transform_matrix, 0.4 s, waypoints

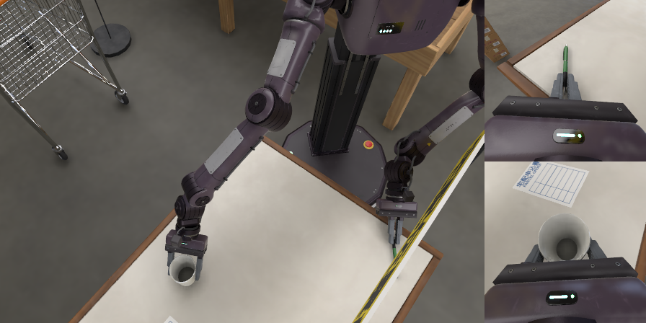R 582 -640 53, 69 -21 -70, -29 -96 0, 69. L 544 -3 15, 85 -15 -51, -18 -98 0, 8. Camera 922 -468 1343, -47 2 -88, 11 99 -3
right matrix: 0.664 -0.294 0.687 0.582 -0.208 -0.956 -0.208 -0.640 0.718 -0.004 -0.696 0.053; gripper: 0.069
left matrix: 0.498 -0.178 0.849 0.544 -0.090 -0.984 -0.153 -0.003 0.863 0.000 -0.506 0.015; gripper: 0.008

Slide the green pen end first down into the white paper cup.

right matrix: 0.664 -0.294 0.687 0.581 -0.207 -0.956 -0.209 -0.640 0.718 -0.004 -0.696 0.052; gripper: 0.066
left matrix: 0.502 -0.179 0.846 0.545 -0.093 -0.984 -0.153 -0.002 0.860 -0.002 -0.510 0.012; gripper: 0.006
